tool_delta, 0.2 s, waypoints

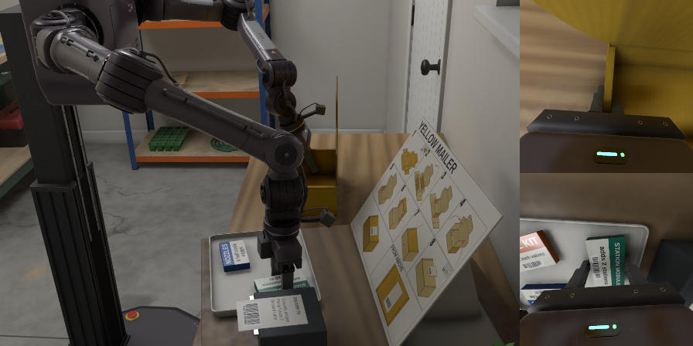R 5 699 915, -5 100 -1, 24 0 -97, 63. L 116 698 1441, 42 91 -4, -13 1 -99, 10. Base. Camera 728, -2 44 90, 100 5 0

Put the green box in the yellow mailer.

R500500501500500500496 L500500502501502500499 B500500500
